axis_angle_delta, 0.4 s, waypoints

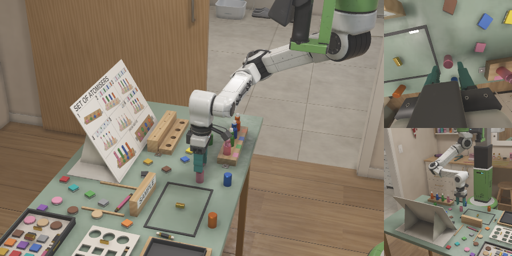R 716 161 871, 0 0 -100, 6 -100 0, 46. Base. Camera 307 1515 1804, 27 -83 -49, -95 -32 2

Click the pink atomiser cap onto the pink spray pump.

position: 0.1 0.0 -0.9; rotation: 0.67 -0.72 -0.19 0.2
base: 0.0 0.0 0.0
